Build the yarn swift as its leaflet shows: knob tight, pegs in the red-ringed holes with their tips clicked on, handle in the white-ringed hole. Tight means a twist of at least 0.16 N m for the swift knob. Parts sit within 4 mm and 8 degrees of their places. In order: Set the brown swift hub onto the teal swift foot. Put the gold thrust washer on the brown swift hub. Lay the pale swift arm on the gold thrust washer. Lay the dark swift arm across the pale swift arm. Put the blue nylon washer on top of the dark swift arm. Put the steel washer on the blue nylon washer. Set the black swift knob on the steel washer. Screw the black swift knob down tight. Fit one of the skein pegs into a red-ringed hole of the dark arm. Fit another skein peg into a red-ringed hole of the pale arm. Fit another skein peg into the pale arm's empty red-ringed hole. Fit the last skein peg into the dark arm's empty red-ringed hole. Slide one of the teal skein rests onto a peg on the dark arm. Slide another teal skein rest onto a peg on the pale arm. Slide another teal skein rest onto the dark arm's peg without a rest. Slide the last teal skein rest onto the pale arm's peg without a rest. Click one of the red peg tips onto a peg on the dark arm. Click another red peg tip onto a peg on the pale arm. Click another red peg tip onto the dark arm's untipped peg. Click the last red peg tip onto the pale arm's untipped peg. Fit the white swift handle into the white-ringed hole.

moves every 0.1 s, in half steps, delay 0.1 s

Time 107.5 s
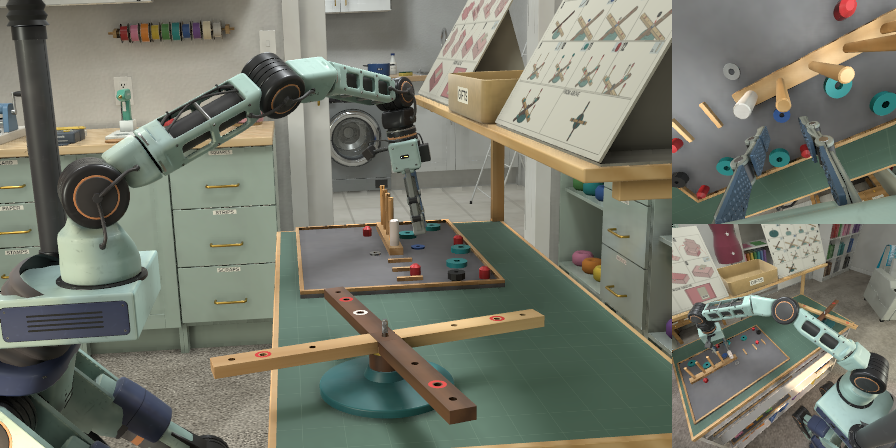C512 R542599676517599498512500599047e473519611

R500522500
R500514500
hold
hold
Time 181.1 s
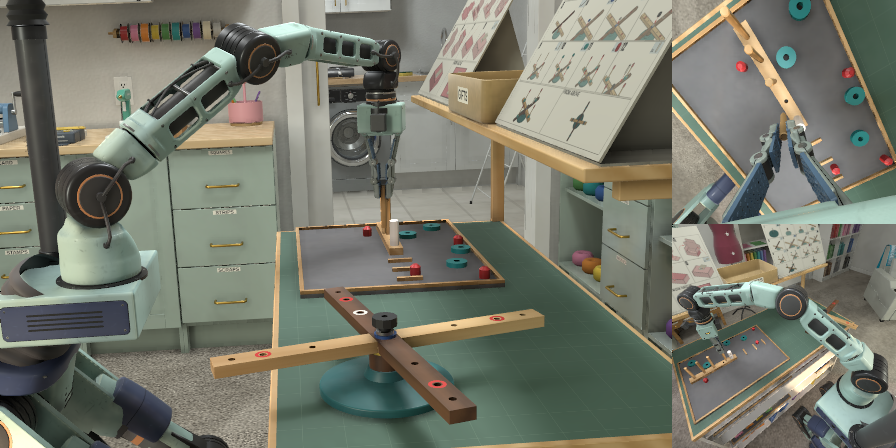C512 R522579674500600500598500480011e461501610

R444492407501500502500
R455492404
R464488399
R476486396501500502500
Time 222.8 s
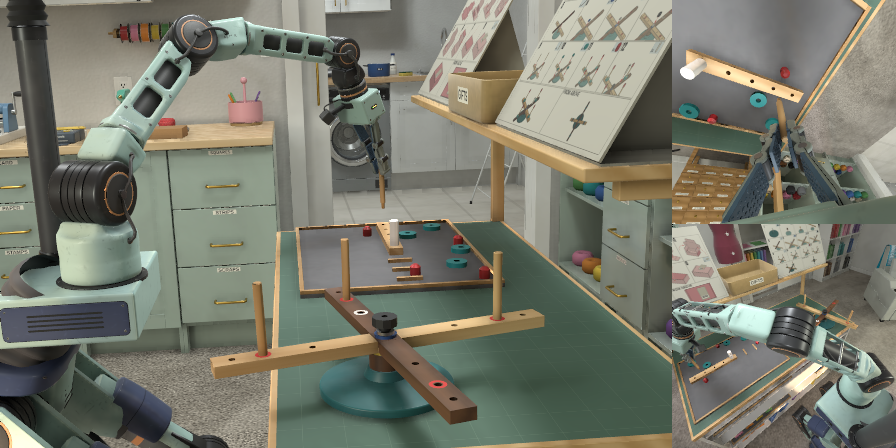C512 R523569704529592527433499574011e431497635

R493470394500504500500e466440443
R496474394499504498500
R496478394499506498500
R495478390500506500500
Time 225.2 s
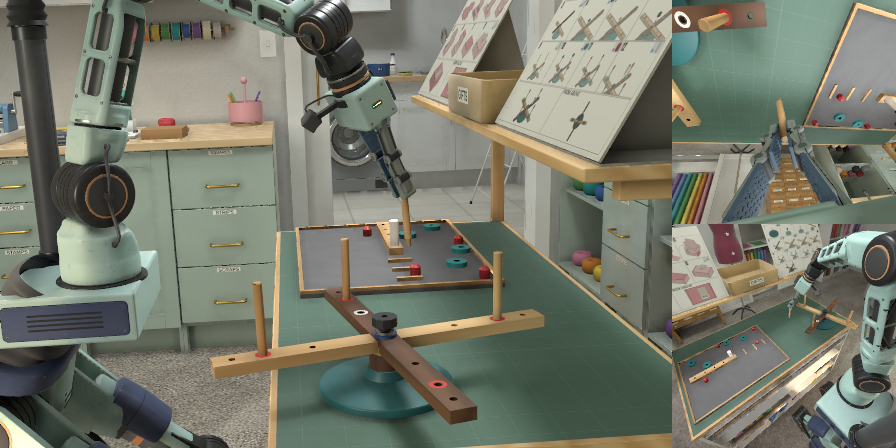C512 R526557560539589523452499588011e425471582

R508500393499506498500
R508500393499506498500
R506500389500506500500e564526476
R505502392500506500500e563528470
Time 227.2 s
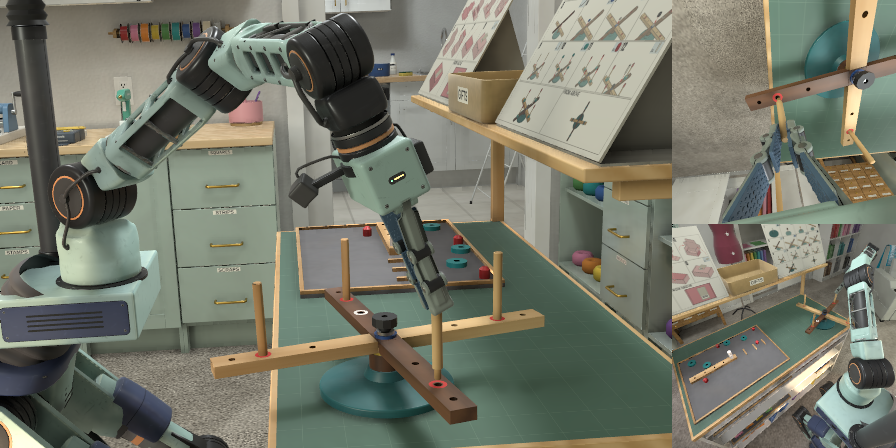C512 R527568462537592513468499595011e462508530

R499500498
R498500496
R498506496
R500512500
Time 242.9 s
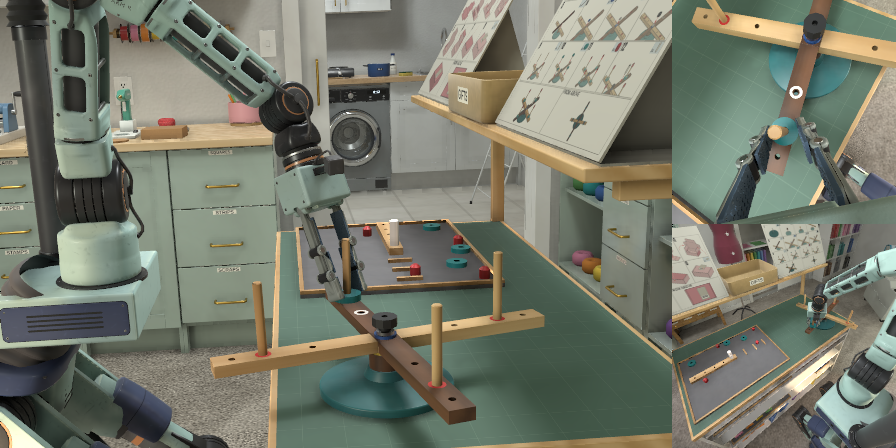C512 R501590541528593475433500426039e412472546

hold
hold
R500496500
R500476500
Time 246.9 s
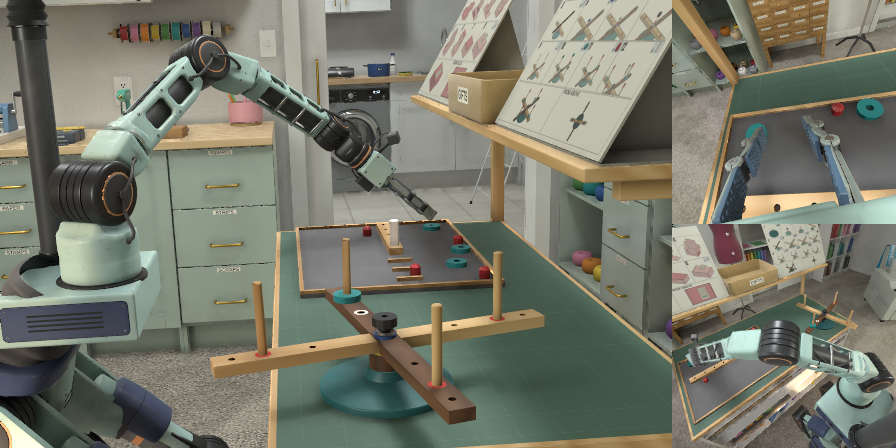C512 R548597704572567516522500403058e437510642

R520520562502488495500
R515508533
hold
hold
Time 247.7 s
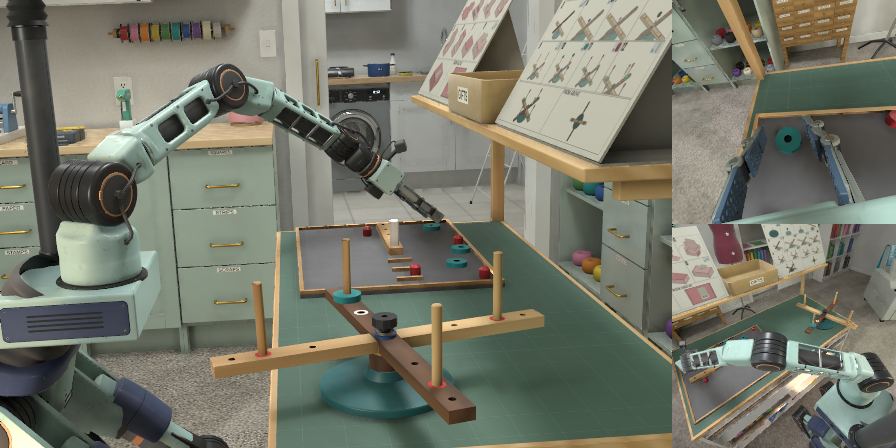C512 R552602718572565524531500405058e444522645

R501498502
hold
hold
R498512496
R497524495
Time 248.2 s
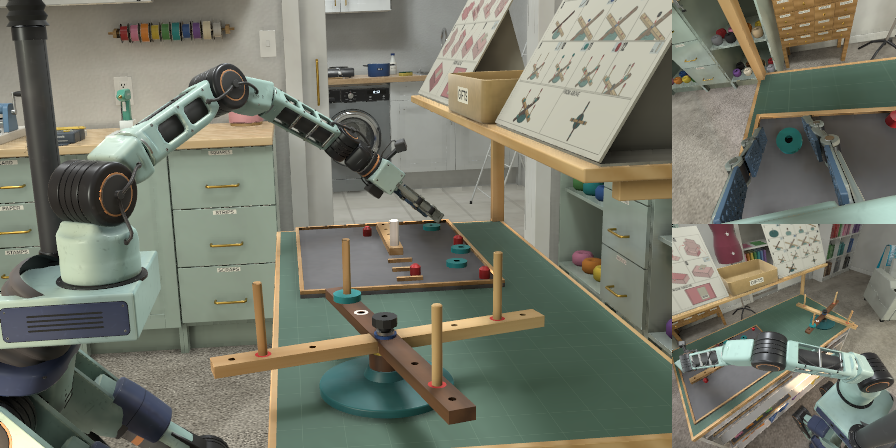C512 R552602718572565524531500405058e444522645

R498526496
R500518500
R500510500
R500504500
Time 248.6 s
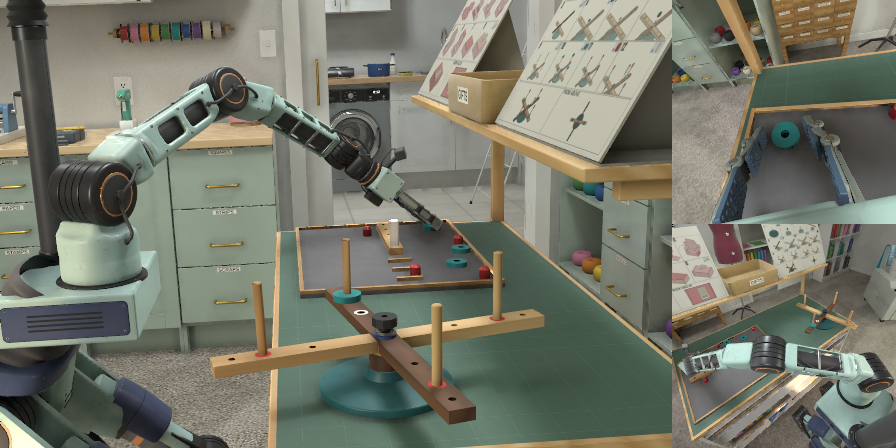C512 R552607717572565524531500405058e443524646

hold
R500500500500500500470
hold
hold
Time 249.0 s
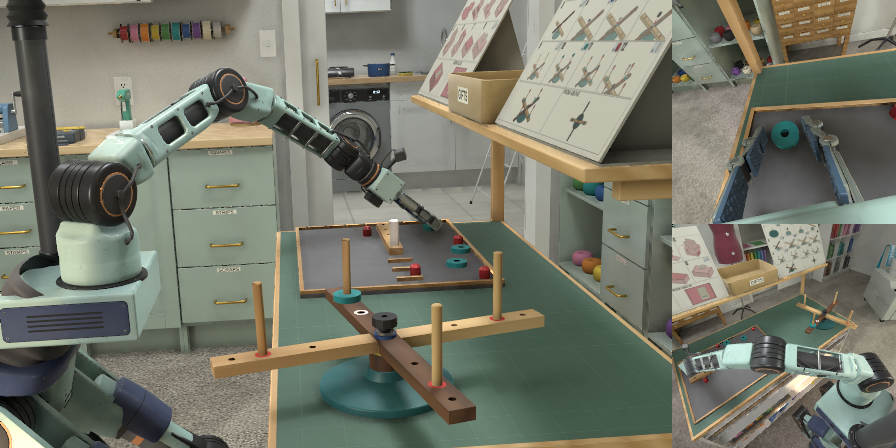C512 R552607717572565524531500405046e443524646

hold
hold
hold
hold
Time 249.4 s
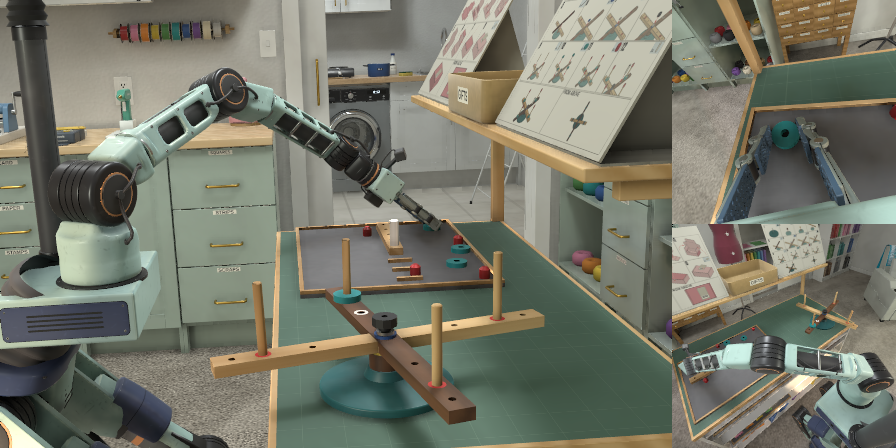C512 R552607717572565524531500405039e443524646

hold
hold
hold
R502500499
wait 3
R498484487500502500500
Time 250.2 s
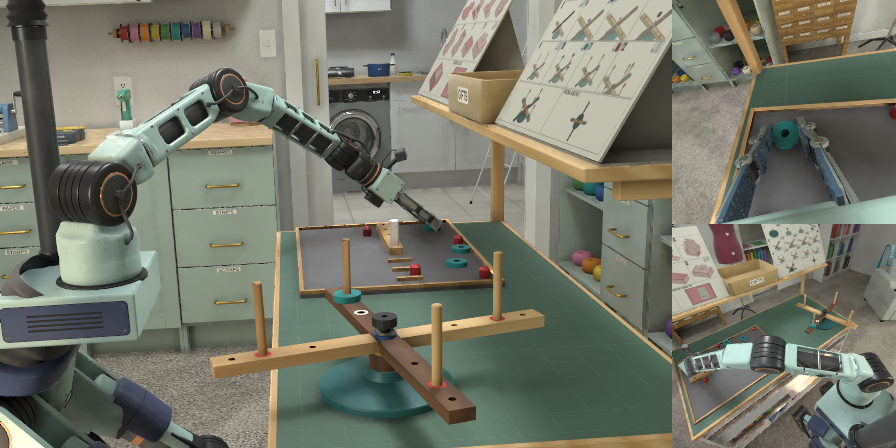C512 R552607717572565524531500405039e444524646

R499466471500506500500
R499454440500512500500
R499456411500518500500
R497460394500520500500
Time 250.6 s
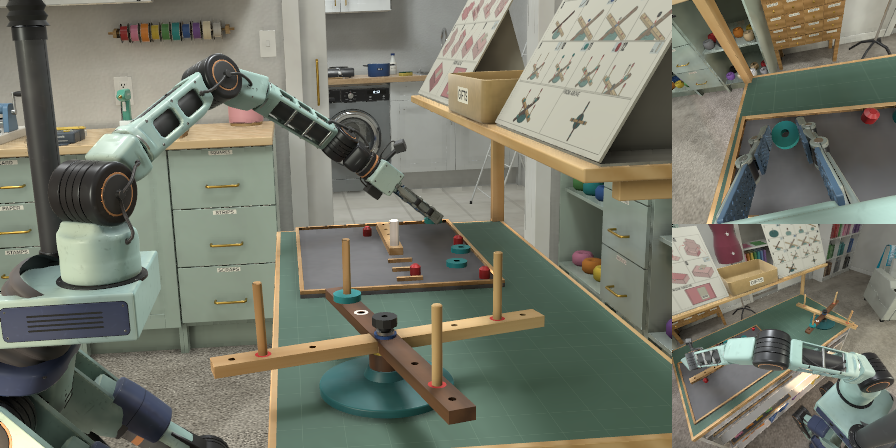C512 R552599705574564518523501403039e439514643

R497466389498522501500e464450487
R496474387498524501500e467458488
R498476386498524501500e472462485
R498478386498524501500e477466485
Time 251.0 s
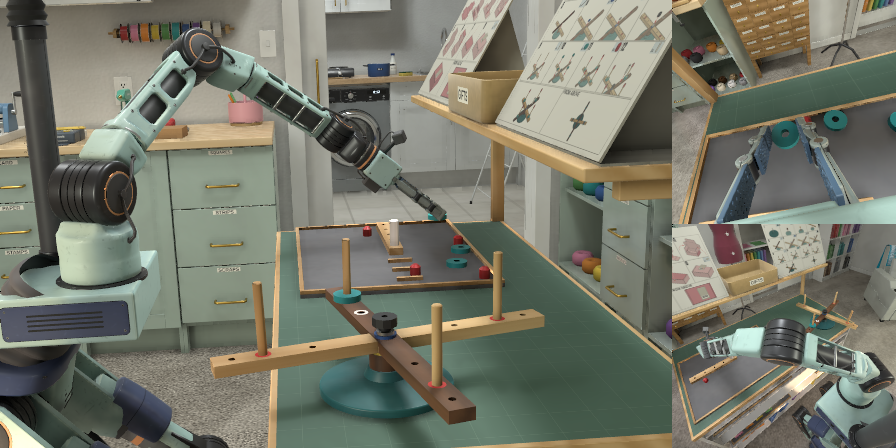C512 R551593684576565508509501400039e433506641

R497478389498524501500e480468483
R498478386497524499500e482472482
R498480386499522498500e486474480
R498480386500522500500e489474479
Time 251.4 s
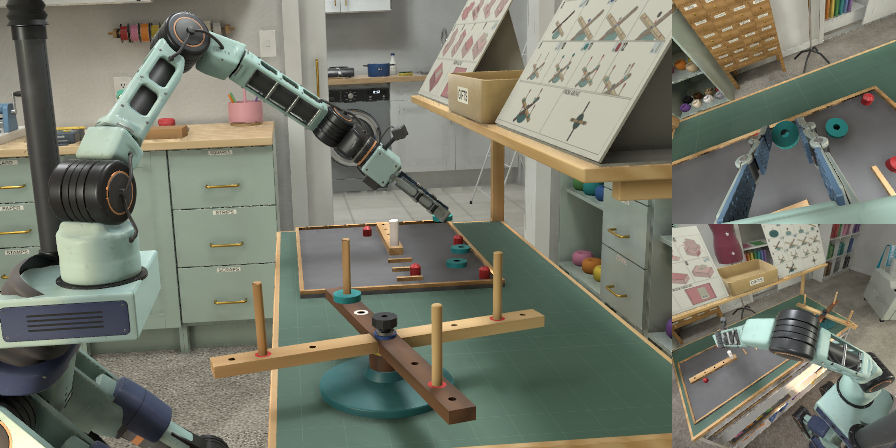C512 R551588659576565494492500400039e428498637

R497478389498522501500
R497480389498524501500
R496480387500524500500
R498480386500524500500
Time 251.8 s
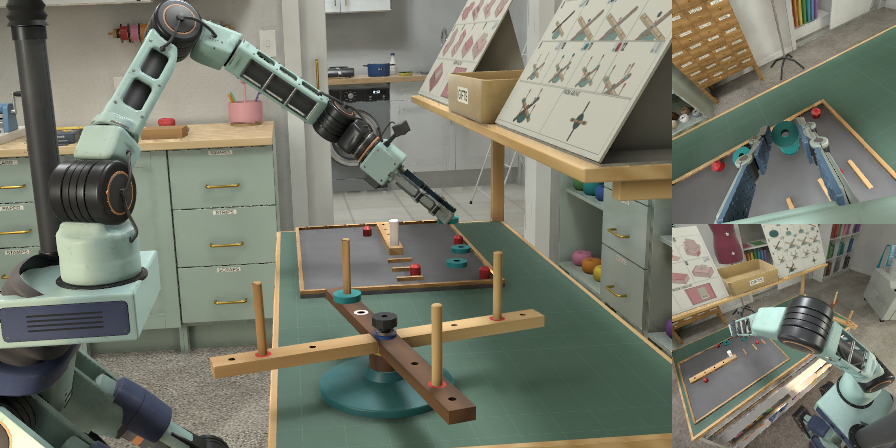C512 R551583632574565480474501403039e426492631

R498480386498522501500
R499480388498522501500
R497480389500524500500e505488479
R495480390500524500500e508490480
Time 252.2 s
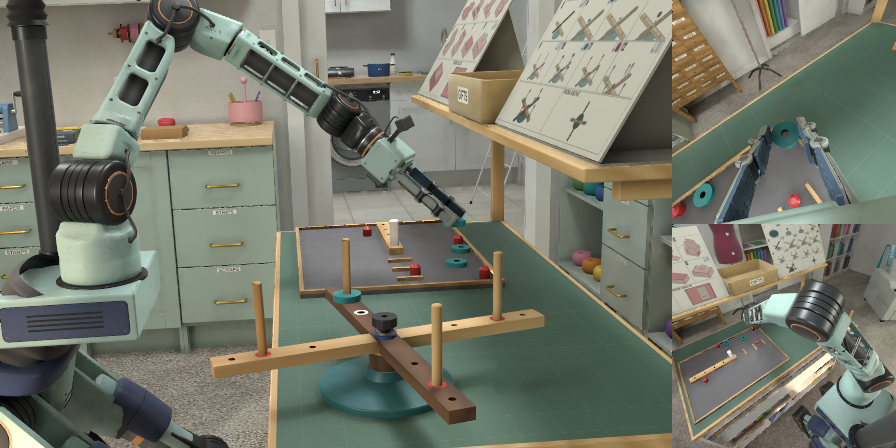C512 R551579607569565468458500409039e428488625

R495480390498522501500
R497478389500522500500
R498480386500522500500
R496480387499522498500
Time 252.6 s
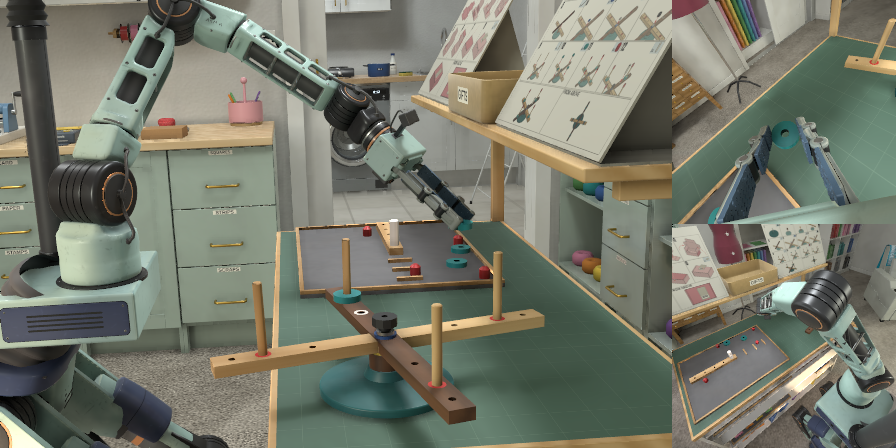C512 R550575586564565459445501416039e430485620

R497480385497524499500
R497480389498524501500
R497480389500522500500e526496471
R496478387500522500500e528498472
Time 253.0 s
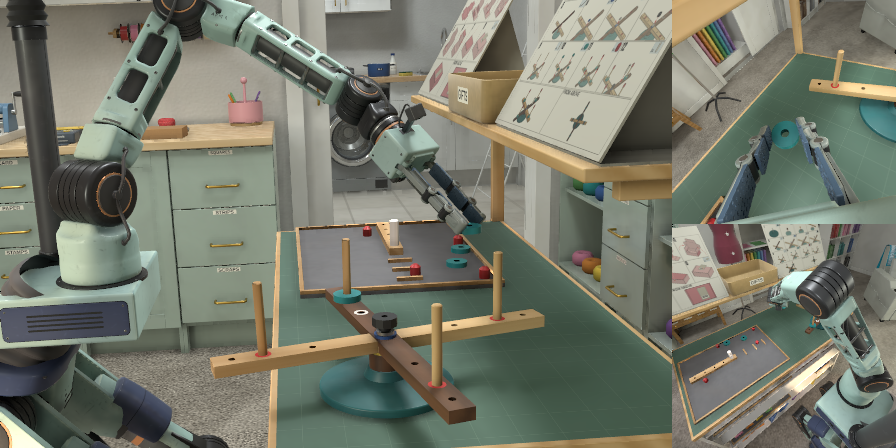C512 R550571562555565448432500427039e435484613

R497478389500522500500e529500469
R497480389500522500500
R496482392499522498500
R497484411497518499500
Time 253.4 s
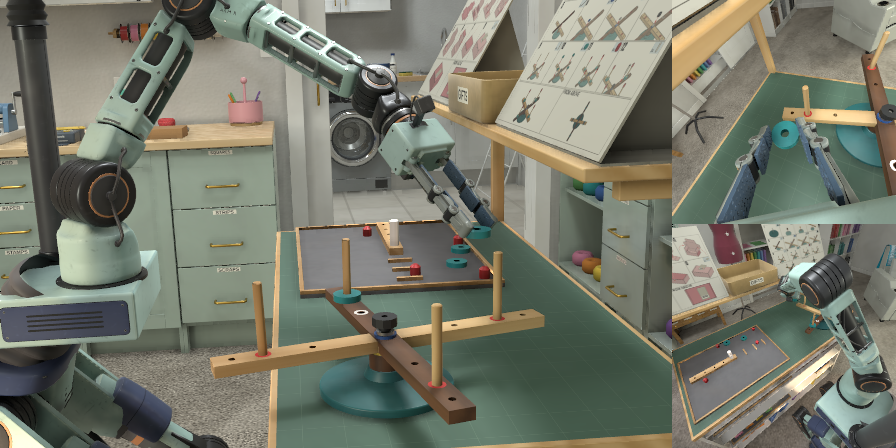C512 R550566537546565440421500439039e442483606

R498488438498512501500
R499494471500506500500
hold
hold
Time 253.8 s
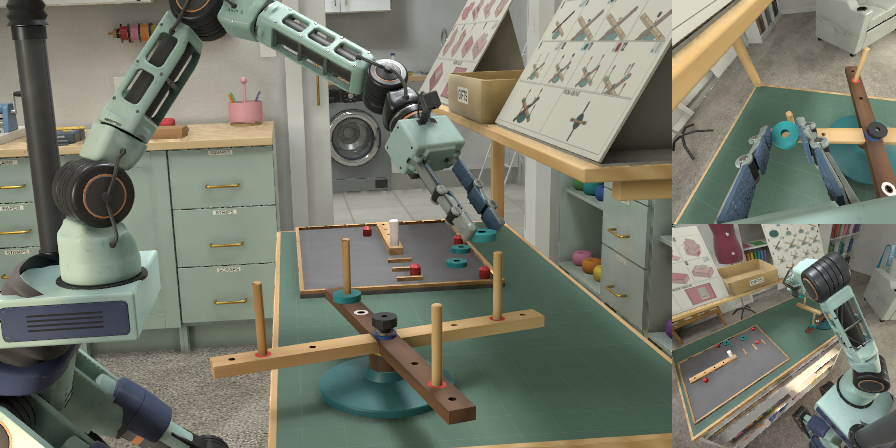C512 R549564526541565436416500446039e446484601

hold
R504500487
R508502471
R510504466
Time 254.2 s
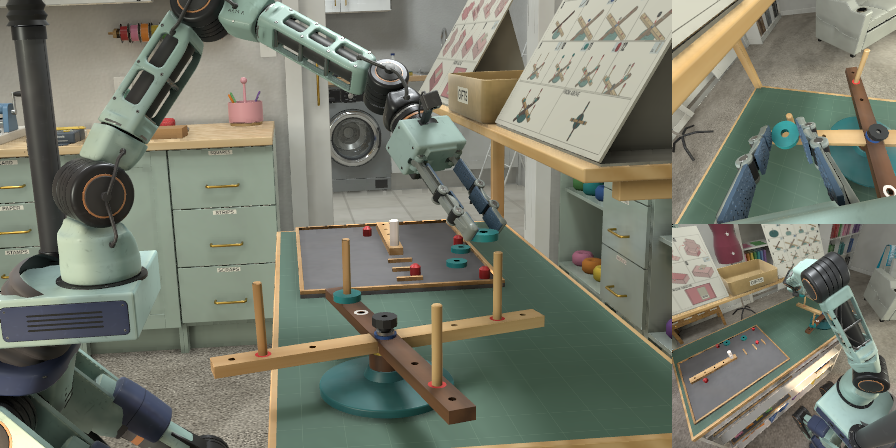C512 R550564523541565436416500446039e448485600

R510504466
R510502468
R510502470
R504502482
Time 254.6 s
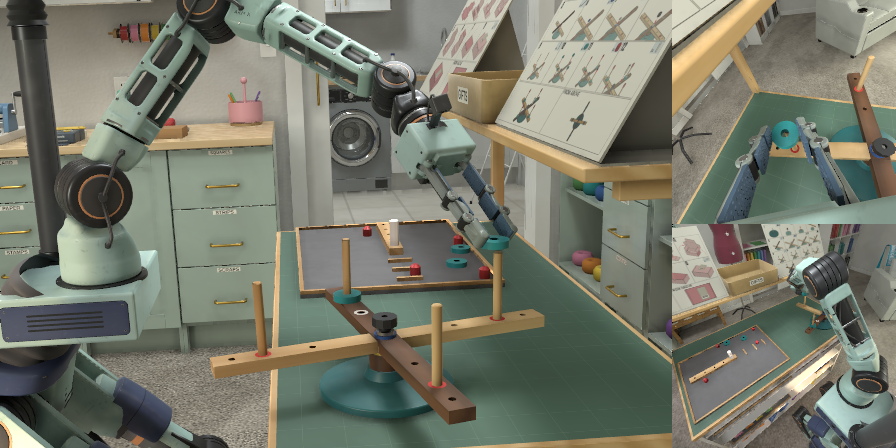C512 R553565516541565436416500446039e451486596

R501502493
R500508500
R500514500
R500518500
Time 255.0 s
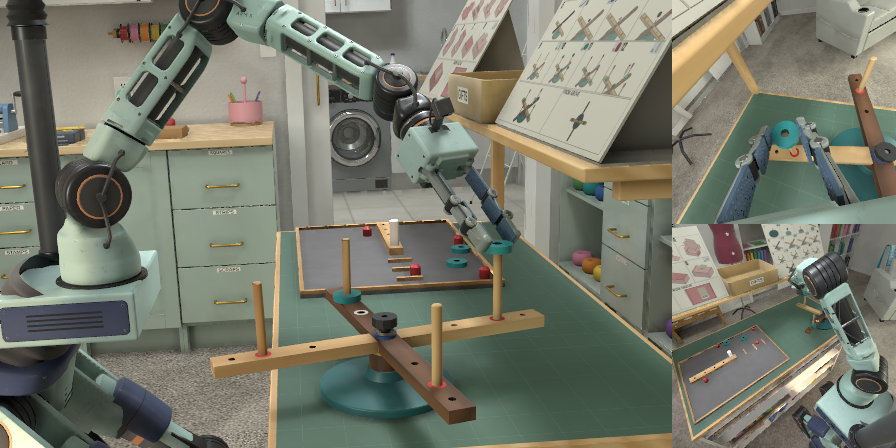C512 R553567516541565436416500446039e452486596

R500518500
R500518500
R500516500
hold
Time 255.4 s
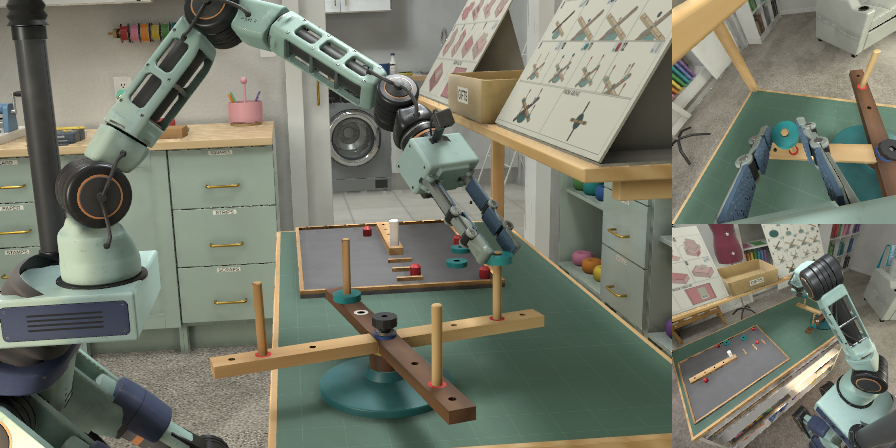C512 R553570516541565436416500446039e453487596

R500502500
hold
hold
R500524500
R499548498
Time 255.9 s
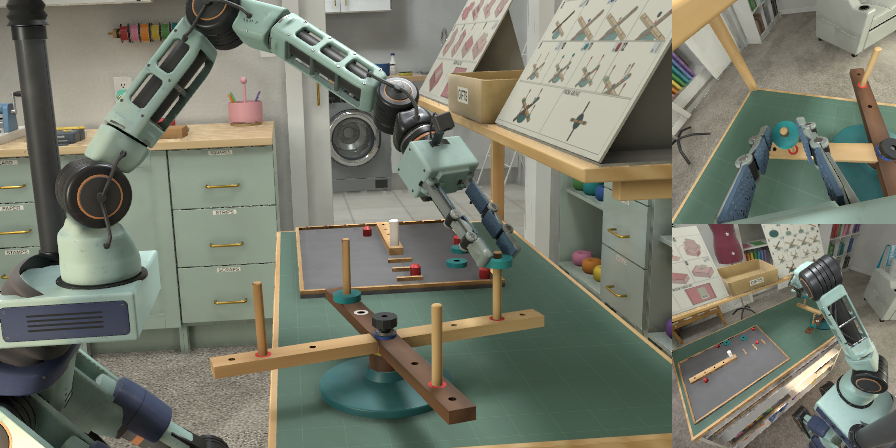C512 R553571516541565436416500446039e454488597

R499558498
R498550501
R498548501
R500544500
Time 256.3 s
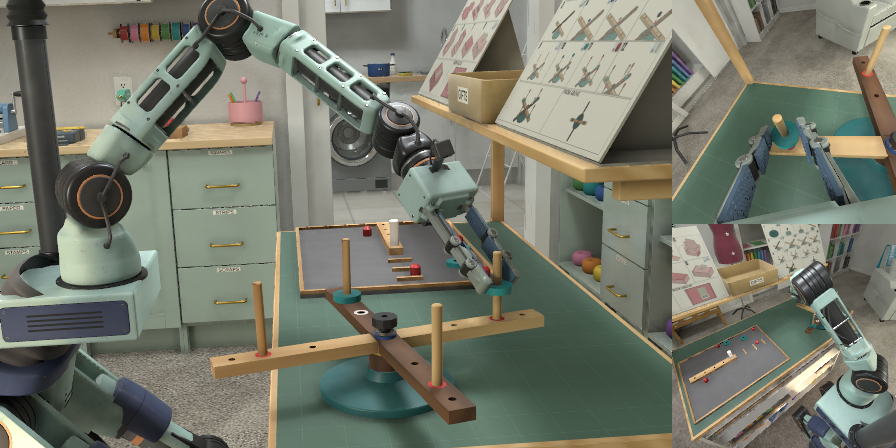C512 R553582515541565436416500446039e459493600

R500536500
R500528500
R498518501
hold
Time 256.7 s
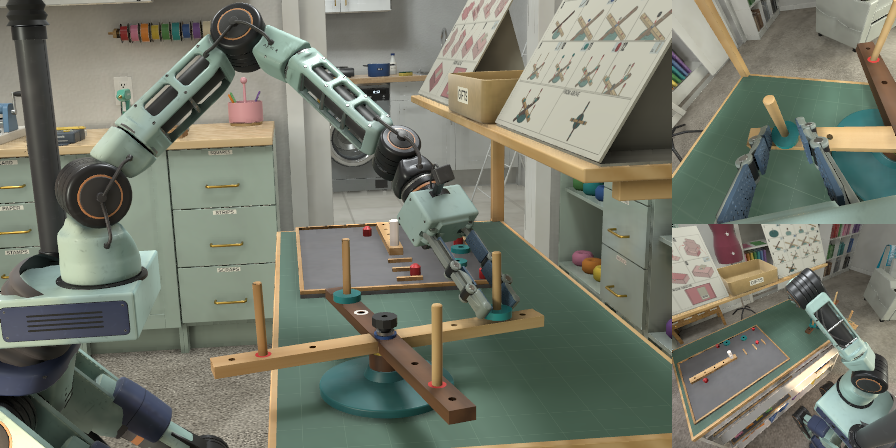C512 R553590515541565436416500446039e463498602

hold
hold
hold
R500500500500500500516
hold
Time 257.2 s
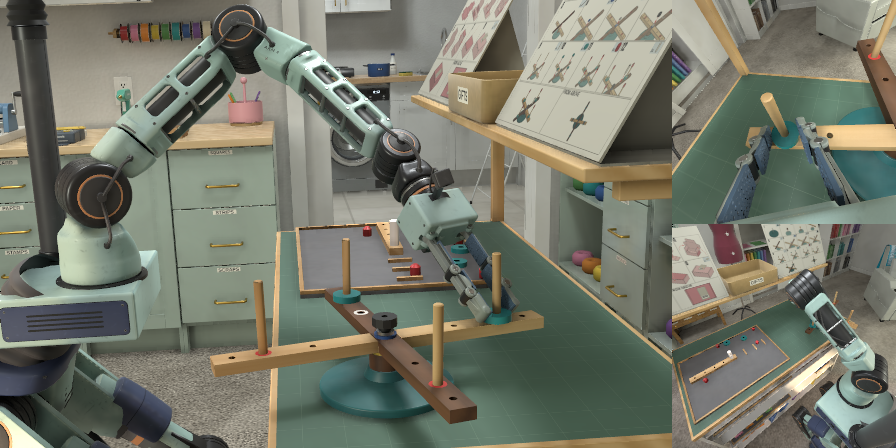C512 R552590515541565436416500446040e463498602

hold
hold
hold
hold
R498492505
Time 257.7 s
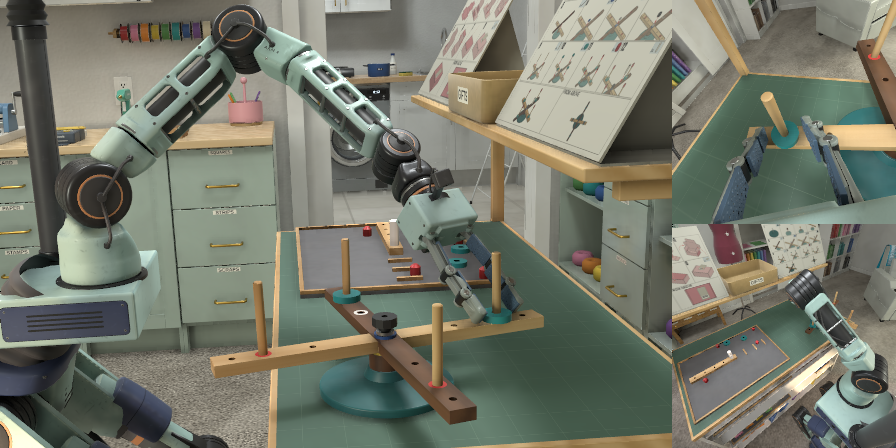C512 R552590515541565436416500446056e463498602

R494480514503498501500
R487474540504498503500e467470506
R478476572507496505500e454464515
R477484595511494508500e447462516
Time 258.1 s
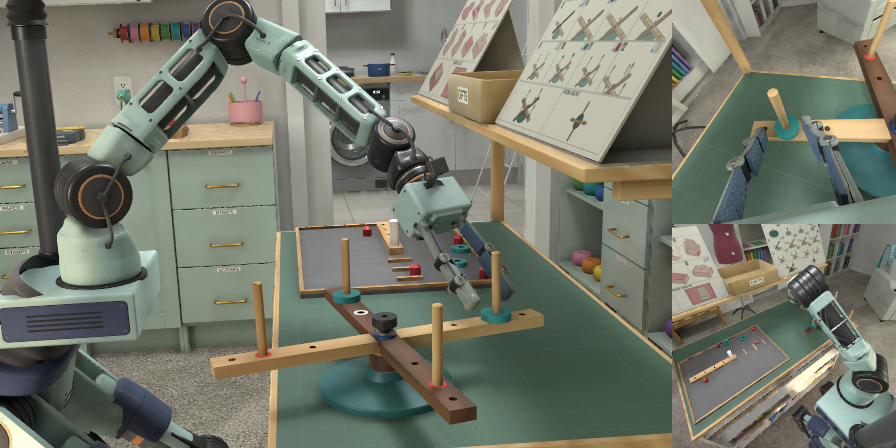C512 R550587522541567438417500445056e459494602

R477492604511494508500e450466512
R482502610511492508500e457474513
R491506610511490508500
R499508608511490508500
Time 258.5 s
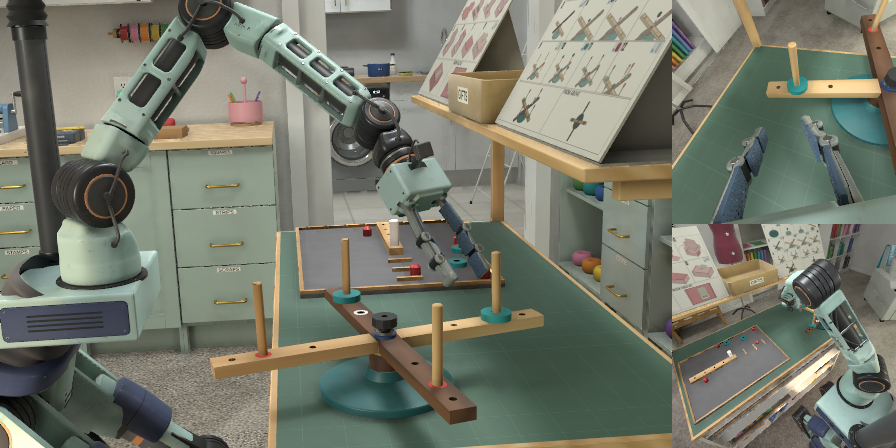C512 R546585544541573446420500440056e448487606

R505510610508490507500
R510512607508490507500
R513514610508488507500
R516514606508488507500
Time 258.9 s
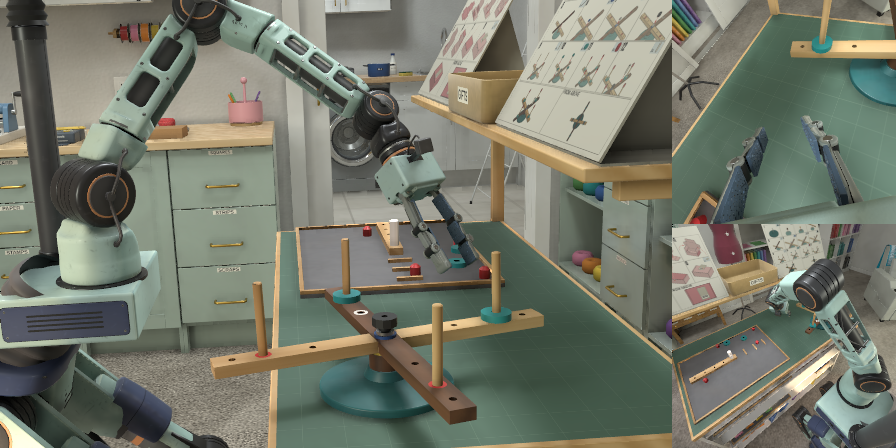C512 R546587568541579454425500434056e444486608

R518514610508486507500e505512518
R518514605508486507503
R516516606508488507500
R516516606509488509500
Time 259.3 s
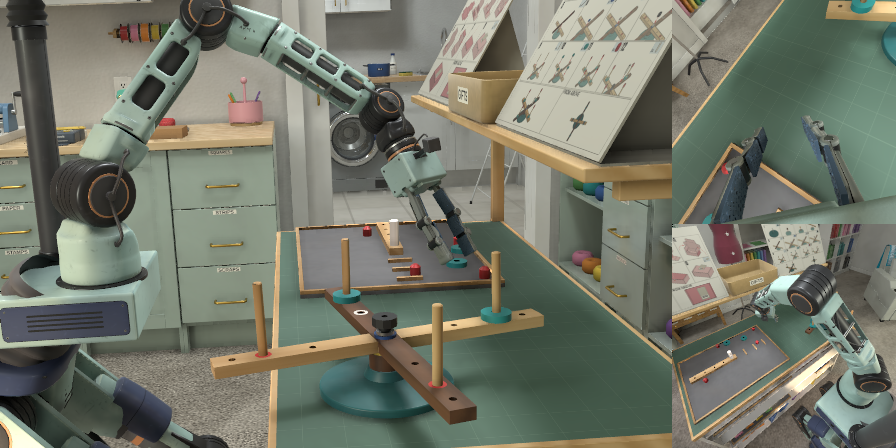C512 R550590591540583462432499427059e445489612

R518516610509488509500
R518518605509488509500
R515522605509488509500e524534521
R517526604509488509500e528540524
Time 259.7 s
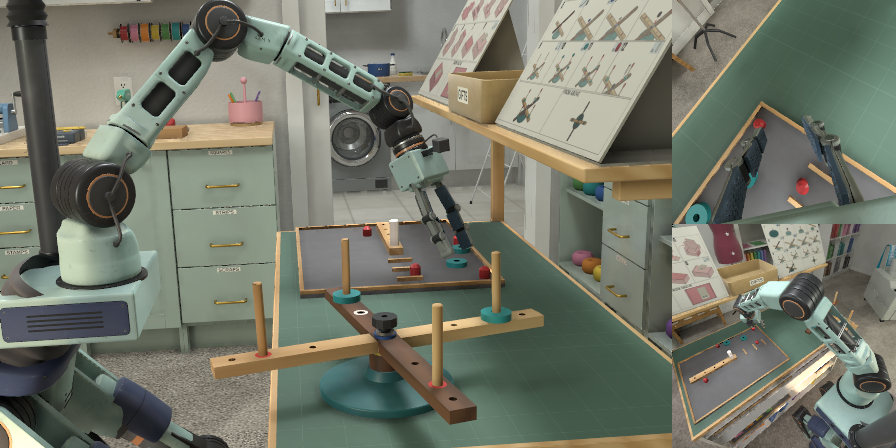C512 R553594615537588470439499421059e450494615

R516530606510486511500e533546521
R516528588507488510500e532544515
R512524568505492506500
R508516541505494504500
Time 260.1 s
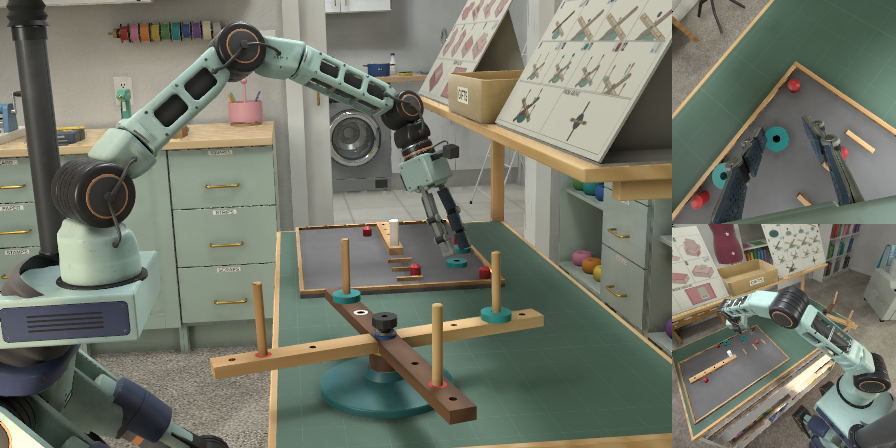C512 R556600636533592478446499416059e457504620

R504508516
hold
hold
R498510496
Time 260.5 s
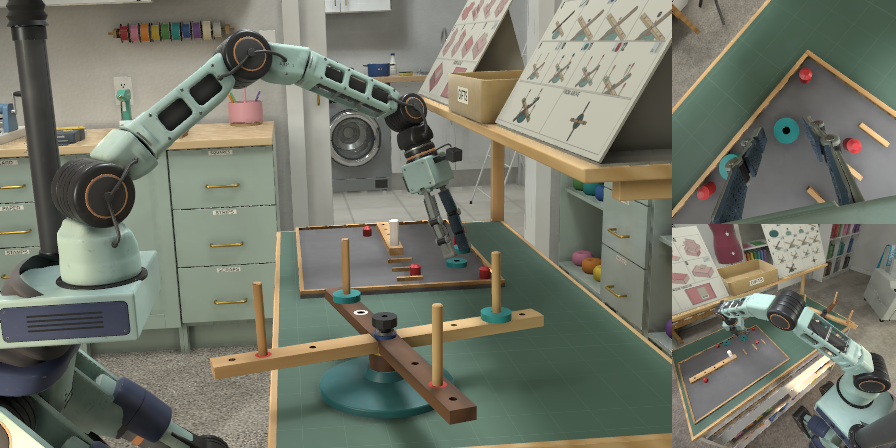C512 R557602639532593480447499415059e459507621

R498522496
R499524498
R499518498
R500510500
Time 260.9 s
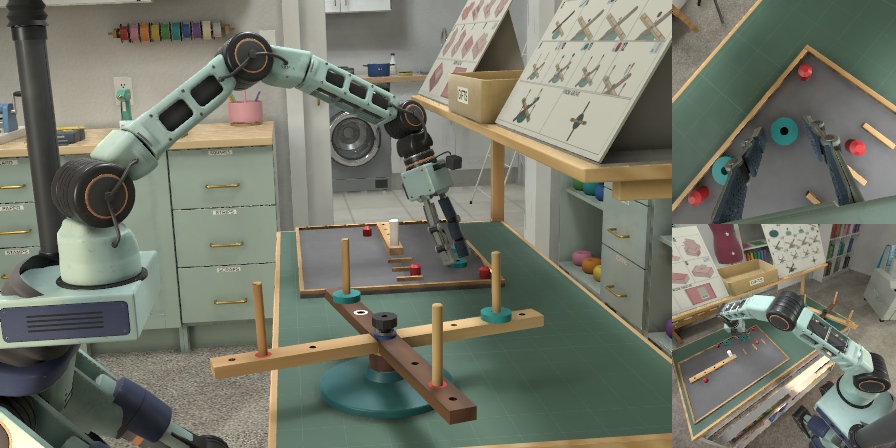C512 R556606639532593480447500415059e460508621

hold
R500500500
R500498500500500500470
hold
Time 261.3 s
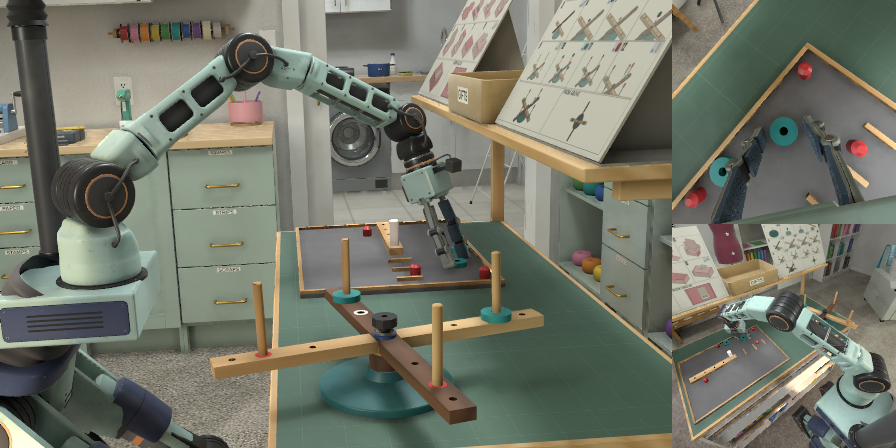C512 R556606639532593480447500415059e460508621

hold
hold
hold
hold
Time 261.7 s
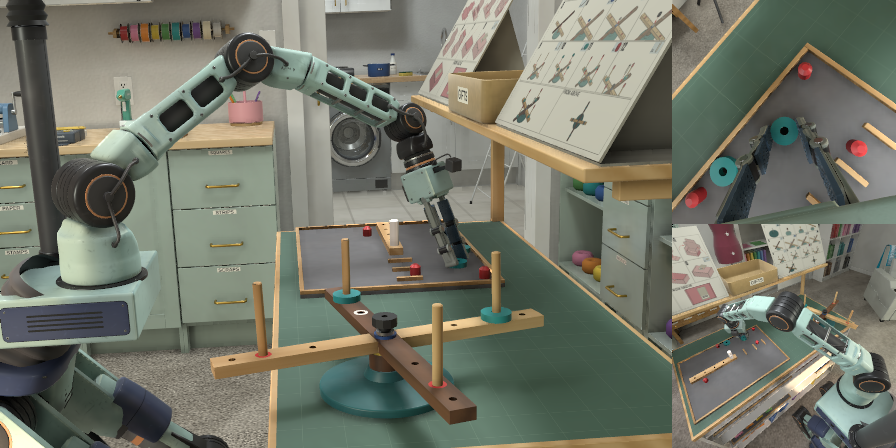C512 R556606639532593480447500415038e460508621

hold
hold
R497484490500502500500
R494466476500506500500
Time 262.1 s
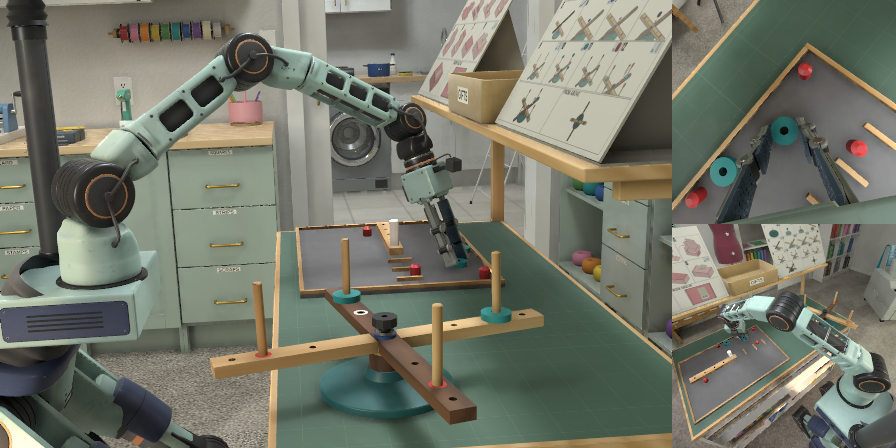C512 R556606639532593480447499415038e460508621

R483456446502512499500
R476460418501518502500
R471464400501522502500
R471472400499522503500e479460468
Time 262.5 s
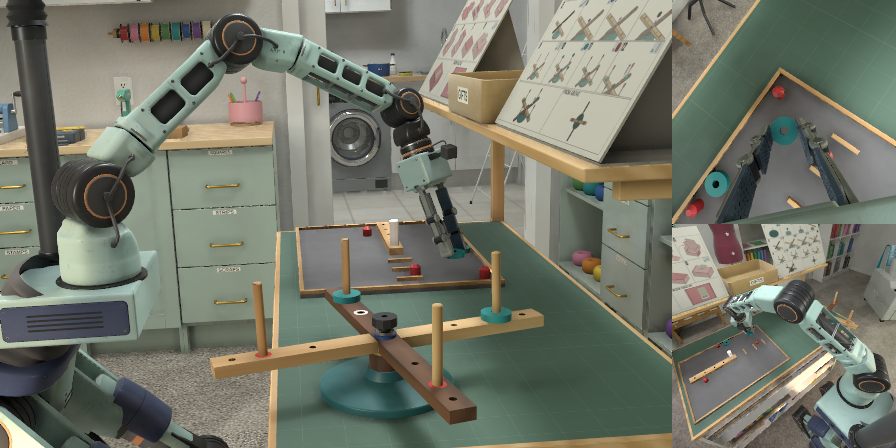C512 R553597625530593478439501421038e456500616

R471476396499522503500e480464470
R472478393501522502500e484468468
R474480392501522502500
R475480398499522503500
